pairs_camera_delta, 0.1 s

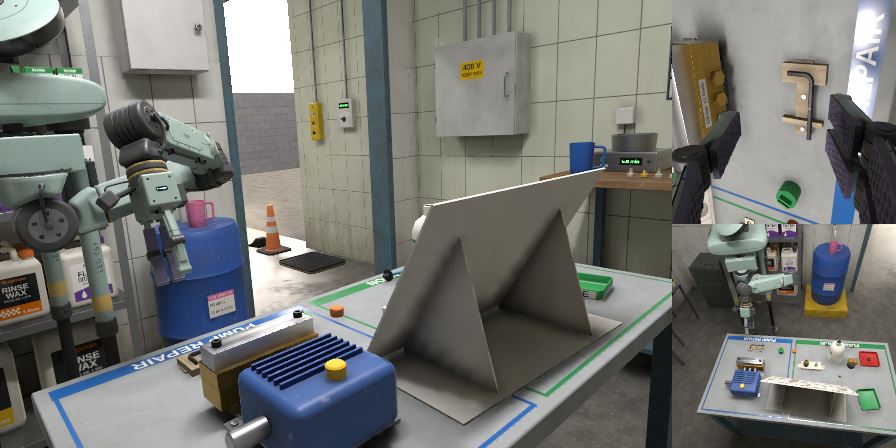R -255 70 761, 31 94 -11, -56 28 78, 61. Base. Camera 361, -6 -98 -20

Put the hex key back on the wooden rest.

position x=-5 y=-12 z=-5 rotation rx=+0.8 ry=-0.2 rz=+0.5 grip=+19 | base forward=+0 left=+0 turn_left=+0.0
